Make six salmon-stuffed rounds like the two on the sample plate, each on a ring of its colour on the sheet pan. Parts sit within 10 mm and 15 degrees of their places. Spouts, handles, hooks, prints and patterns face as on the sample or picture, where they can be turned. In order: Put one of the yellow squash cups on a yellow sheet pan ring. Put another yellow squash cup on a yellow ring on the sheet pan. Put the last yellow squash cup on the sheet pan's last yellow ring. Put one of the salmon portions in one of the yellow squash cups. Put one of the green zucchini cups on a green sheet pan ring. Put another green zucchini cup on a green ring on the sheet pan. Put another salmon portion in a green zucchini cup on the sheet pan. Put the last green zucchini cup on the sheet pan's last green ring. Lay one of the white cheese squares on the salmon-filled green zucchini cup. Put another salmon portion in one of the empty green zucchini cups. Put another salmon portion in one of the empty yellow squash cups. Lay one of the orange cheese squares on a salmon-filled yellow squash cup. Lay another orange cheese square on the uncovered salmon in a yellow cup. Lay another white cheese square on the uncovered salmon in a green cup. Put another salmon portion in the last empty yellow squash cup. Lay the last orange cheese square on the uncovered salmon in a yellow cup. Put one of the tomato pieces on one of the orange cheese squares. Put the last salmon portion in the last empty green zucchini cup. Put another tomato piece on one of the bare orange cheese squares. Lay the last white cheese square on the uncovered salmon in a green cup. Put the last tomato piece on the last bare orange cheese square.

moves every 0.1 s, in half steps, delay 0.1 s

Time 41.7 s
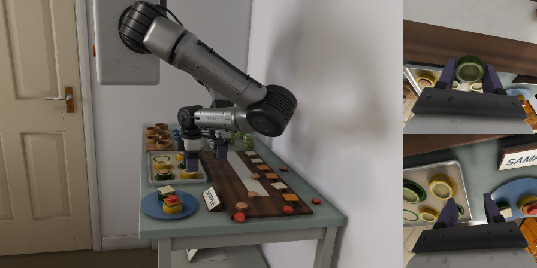C517 R497609496500600500520500402053e544542435 L520609533499600499515499401054e508538608

R611500459500494498500 L415500547
R614500464500494498500e509430449 L413502545
R616500470498494500500 L413502543
R617500478498494500500 L413500543502500502500
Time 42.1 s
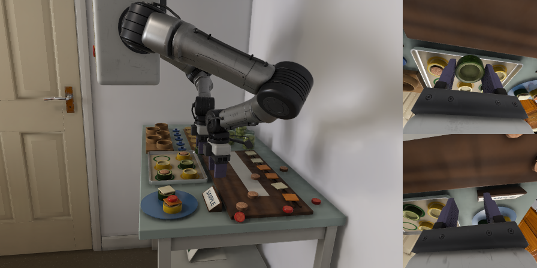C517 R520609488500600500525500403053e546528421 L502609542498600499514499401054e499539620

R616500486500494500500 L411500539
R617500492500494500500 L408500535500500504500
R619500498500494500500 L408502533
R618500508500494500500 L409504529
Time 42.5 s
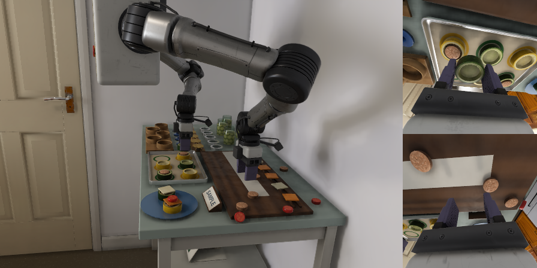C517 R544609485500600500529500404053e548518417 L484609550496600499515500401054e490541629

R613504516500494498500 L411510525500500502500
R604508521500494498500e517494544 L416516519
R582514521500494500500 L438526516
R559520516 L461530508500500502500
